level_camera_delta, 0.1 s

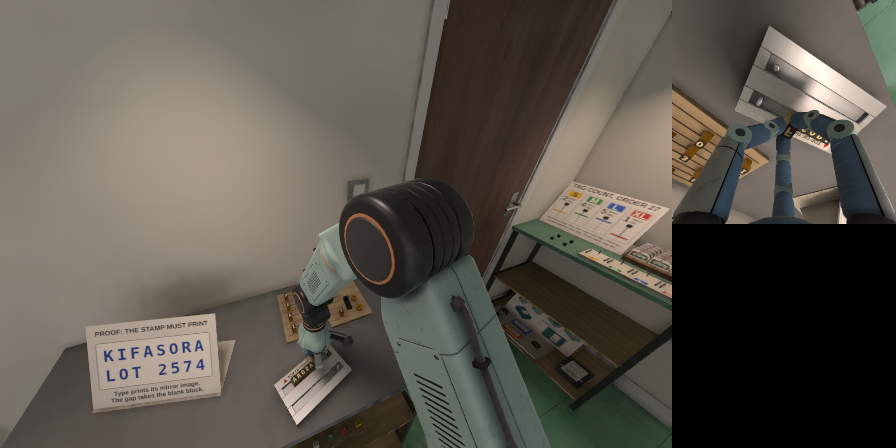R -56 662 354, -1 100 0, -75 -1 -66, 11, tips 0 -6 146, 16 8 145, -15 8 146. Base. Camera 726, 0 52 85, 100 0 0

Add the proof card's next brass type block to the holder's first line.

R500504501501502500489t500507496i487494494m513493493 B500500500
